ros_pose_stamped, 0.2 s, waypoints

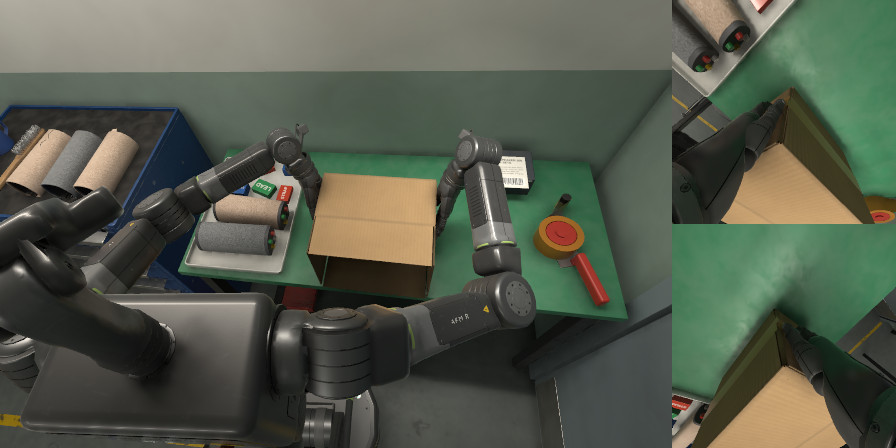R 438 -370 163, 5 89 -46, -20 -44 -88, 30, tips 57 103 75, 27 144 97, 5 154 102, -17 145 97, -40 122 86. L 463 -201 166, -17 -88 -45, 8 -47 88, 30, tips 56 -104 74, 27 -143 96, 5 -153 102, -17 -145 97, -40 -122 86. Base. Camera -99 -290 945, 53 12 -84, 4 -99 -12
right_pose: {position: {x: 0.4384, y: -0.3702, z: 0.1632}, orientation: {x: -0.847, y: 0.100, z: 0.033, w: 0.521}}
right_gripper: {position: 0.0304}
right_thumb: {thumb_x: 0.0567, thumb_y: 0.1033, thumb_z: 0.0748}
right_index: {index_x: 0.0270, index_y: 0.1436, index_z: 0.0968}
right_middle: {middle_x: 0.0045, middle_y: 0.1537, middle_z: 0.1016}
right_ring: {ring_x: -0.0174, ring_y: 0.1451, ring_z: 0.0974}
right_little: {little_x: -0.0395, little_y: 0.1221, little_z: 0.0856}
left_pose: {position: {x: 0.4626, y: -0.2010, z: 0.1661}, orientation: {x: 0.852, y: -0.011, z: -0.094, w: 0.516}}
left_gripper: {position: 0.0295}
left_thumb: {thumb_x: 0.0562, thumb_y: -0.1037, thumb_z: 0.0744}
left_index: {index_x: 0.0269, index_y: -0.1429, index_z: 0.0964}
left_middle: {middle_x: 0.0046, middle_y: -0.1535, middle_z: 0.1017}
left_ring: {ring_x: -0.0174, ring_y: -0.1445, ring_z: 0.0973}
left_little: {little_x: -0.0396, little_y: -0.1223, little_z: 0.0859}
base: {forward: 0.0000, left: 0.0000, turn_left: 0.000}

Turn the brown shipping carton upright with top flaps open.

right_pose: {position: {x: 0.4400, y: -0.3670, z: 0.1571}, orientation: {x: -0.840, y: 0.100, z: 0.039, w: 0.531}}
right_gripper: {position: 0.0265}
right_thumb: {thumb_x: 0.0567, thumb_y: 0.1023, thumb_z: 0.0748}
right_index: {index_x: 0.0274, index_y: 0.1401, index_z: 0.1008}
right_middle: {middle_x: 0.0044, middle_y: 0.1482, middle_z: 0.1075}
right_ring: {ring_x: -0.0179, ring_y: 0.1410, ring_z: 0.1015}
right_little: {little_x: -0.0405, little_y: 0.1222, little_z: 0.0851}
left_pose: {position: {x: 0.4604, y: -0.2035, z: 0.1601}, orientation: {x: 0.847, y: -0.011, z: -0.103, w: 0.521}}
left_gripper: {position: 0.0290}
left_thumb: {thumb_x: 0.0563, thumb_y: -0.1032, thumb_z: 0.0751}
left_index: {index_x: 0.0263, index_y: -0.1412, index_z: 0.0984}
left_middle: {middle_x: 0.0047, middle_y: -0.1514, middle_z: 0.1049}
left_ring: {ring_x: -0.0174, ring_y: -0.1423, ring_z: 0.0997}
left_little: {little_x: -0.0396, little_y: -0.1226, little_z: 0.0847}
base: {forward: -0.0002, left: -0.0002, turn_left: 0.000}
